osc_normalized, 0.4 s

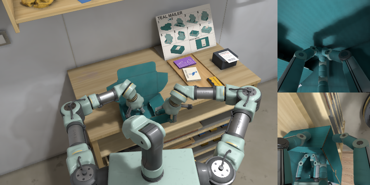R 517 -105 50, 31 22 -93, -83 54 -14, 59, tips 0 -41 146, 26 15 145, -37 19 146. L 596 30 16, 27 -24 -93, -3 97 -26, 0, tips 0 1 144, 4 -7 145, -5 -6 147. Base. Camera -382 19 1061, 73 1 -68, -4 -100 -5

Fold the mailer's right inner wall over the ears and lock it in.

[0.059, -0.026, 0.007, -0.178, -0.102, 0.405, 0.20, 0.000, 0.000, 0.000, 0.000, 0.000, 0.000, 0.000, 0.000, 0.000, 0.000, 0.000, 0.000, 0.000, 0.000, 0.000, 0.40, 0.000, 0.000, 0.000, 0.000, 0.000, 0.000, 0.000, 0.000, 0.000, 0.000, 0.000, 0.000]
